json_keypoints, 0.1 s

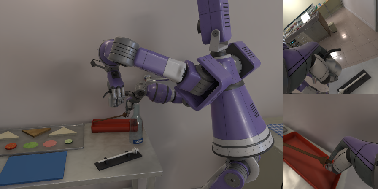R 584 25 878, 7 20 -98, 85 -53 -5, 1, tips 16 35 124, 16 57 125, 7 45 63, -11 43 56. L 393 321 1103, -1 0 -100, 89 -45 0, 38, tips 16 -20 124, 22 -74 126, 5 -72 125, -13 -67 122. Base. Camera -361 1037 1522, 60 -72 -35, -77 -64 2
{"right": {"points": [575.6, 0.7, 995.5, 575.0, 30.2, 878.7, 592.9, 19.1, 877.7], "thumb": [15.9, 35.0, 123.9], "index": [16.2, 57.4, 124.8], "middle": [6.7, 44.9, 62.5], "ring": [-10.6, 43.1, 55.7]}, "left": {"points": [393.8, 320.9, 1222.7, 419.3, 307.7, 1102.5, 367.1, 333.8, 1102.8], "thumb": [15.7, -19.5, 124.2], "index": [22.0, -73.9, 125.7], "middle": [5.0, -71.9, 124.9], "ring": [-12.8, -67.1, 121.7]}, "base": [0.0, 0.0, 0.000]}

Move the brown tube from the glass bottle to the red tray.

{"right": {"points": [577.7, -5.0, 976.3, 577.0, 28.4, 860.6, 593.3, 17.0, 858.9], "thumb": [18.1, 54.7, 116.6], "index": [19.0, 38.2, 116.7], "middle": [6.6, 44.4, 63.1], "ring": [-10.7, 43.2, 55.7]}, "left": {"points": [393.9, 321.0, 1223.0, 412.7, 311.0, 1102.9, 373.6, 330.5, 1103.1], "thumb": [20.8, -62.4, 106.3], "index": [19.9, -45.9, 117.5], "middle": [5.3, -54.9, 118.1], "ring": [-12.8, -67.0, 121.7]}, "base": [0.0, 0.2, 0.000]}
